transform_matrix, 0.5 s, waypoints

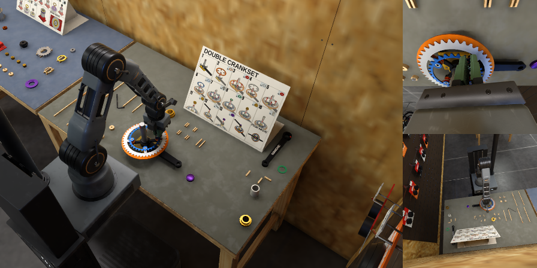R 400 -10 78, 1 0 -100, 14 -99 0, 8. Base. Camera -302 -723 1273, 51 36 -78, 58 -82 0
matrix: 0.991 0.137 0.006 0.400 0.137 -0.991 -0.001 -0.010 0.006 0.001 -1.000 0.078; gripper: 0.008
base: 0.000 0.000 0.000

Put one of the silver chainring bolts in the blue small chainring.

matrix: 0.651 -0.759 0.004 0.395 -0.759 -0.651 -0.005 -0.024 0.006 0.000 -1.000 0.077; gripper: 0.000
